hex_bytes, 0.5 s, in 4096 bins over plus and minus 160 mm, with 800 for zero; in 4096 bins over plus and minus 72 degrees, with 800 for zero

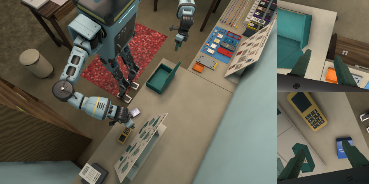R -87 1007 224, 13 99 1, -60 7 80, 80. L 274 926 768, -7 98 -20, 57 20 79, 50. Base. Camera 1120, -2 92 40, 100 3 0

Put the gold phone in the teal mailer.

C4A68578876F8875C045F8008008008008008008C7800800800
